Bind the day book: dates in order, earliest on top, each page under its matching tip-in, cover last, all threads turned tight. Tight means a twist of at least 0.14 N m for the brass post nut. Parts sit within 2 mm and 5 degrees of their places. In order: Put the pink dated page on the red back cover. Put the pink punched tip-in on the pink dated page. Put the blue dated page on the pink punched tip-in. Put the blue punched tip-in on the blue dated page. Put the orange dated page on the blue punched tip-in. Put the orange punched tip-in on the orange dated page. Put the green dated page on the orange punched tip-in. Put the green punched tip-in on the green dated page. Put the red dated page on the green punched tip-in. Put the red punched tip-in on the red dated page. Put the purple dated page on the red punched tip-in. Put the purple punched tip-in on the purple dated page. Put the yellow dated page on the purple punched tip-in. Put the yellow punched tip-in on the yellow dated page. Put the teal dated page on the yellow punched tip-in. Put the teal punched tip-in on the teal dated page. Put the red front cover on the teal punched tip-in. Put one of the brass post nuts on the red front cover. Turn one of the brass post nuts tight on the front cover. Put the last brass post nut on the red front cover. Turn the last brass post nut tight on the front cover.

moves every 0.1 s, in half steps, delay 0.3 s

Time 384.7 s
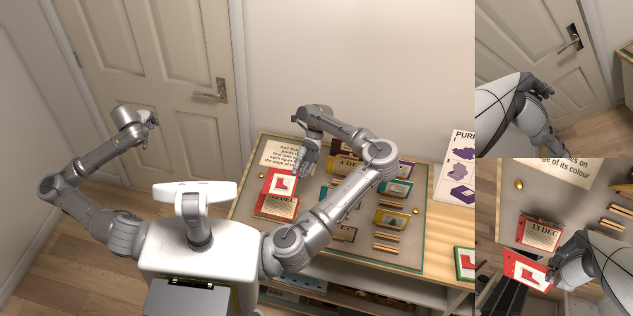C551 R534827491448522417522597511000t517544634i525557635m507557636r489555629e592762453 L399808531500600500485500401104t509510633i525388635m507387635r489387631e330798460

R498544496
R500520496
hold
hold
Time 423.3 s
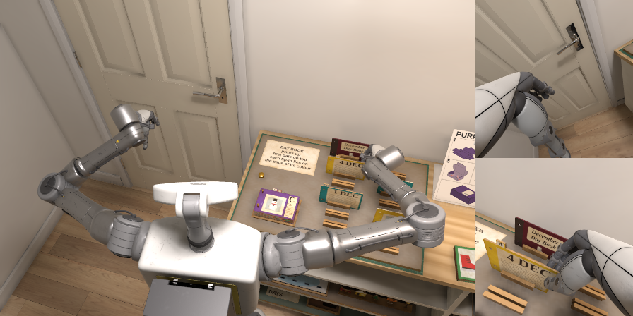C551 R608851518474596508530500595017t516534635i525567636m507567636r489568631e617775405 L400808531500600500485500401104t509510633i525388635m507387635r489387631e330798460

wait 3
Rt501505500i500495500m500496500r500497500
Rt501506500i500494500m500494500r500495500
Rt501506500i500494500m500494500
Rt501506500i500493500m500494500r500495500
Rt501505500i500494500m500494500r500495500
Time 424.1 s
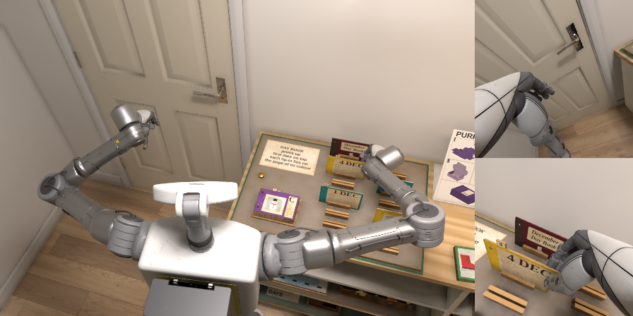C551 R607851518474596508530500595015t516535635i525566636m507566636r489567631e617775405 L400808531500600500485500401104t509510633i525388635m507387635r489387631e330798460

Rt500502499i500497499m500499499r500495500
Rt501510496i499495497m500498498r500493500
R497498499t502519492i498491495m499496497r500494500
Rt502523490i497488495m499493497
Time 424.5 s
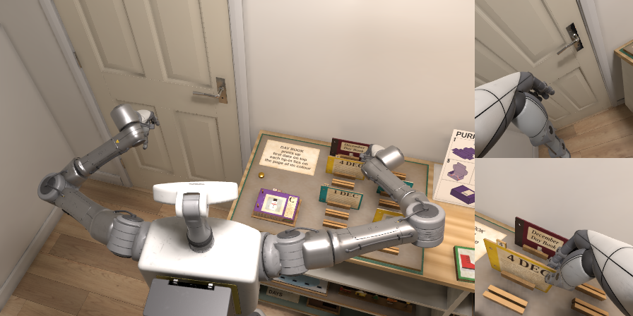C551 R607851518474596508530500595001t517542635i525559636m507559636r489561631e617775405 L400808531500600500485500401104t509510633i525388635m507387635r489387631e330798460

Rt502521491
Rt502520492i498487495
Rr500505500
hold
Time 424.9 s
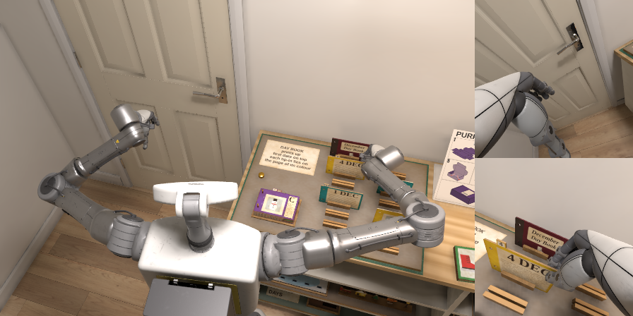C551 R607851518474596508530500595000t518544634i525558635m506559635r489554631e617775405 L400808531500600500485500401104t509510633i525388635m507387635r489387631e330798460

hold
Rr500500499
Rr500499498
hold
